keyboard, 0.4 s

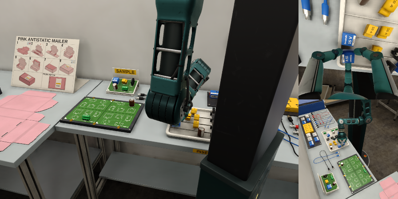R 110 491 712, 0 100 0, 81 0 -59, 35, tips 0 -26 152, 22 13 152, -23 13 152. Base. Camera 534, 0 49 87, 100 1 0

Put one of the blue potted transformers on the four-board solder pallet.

> a44 r45 w12 q16 x15 thumb 0 2 -1 index -2 -2 -2 middle 3 -2 -2
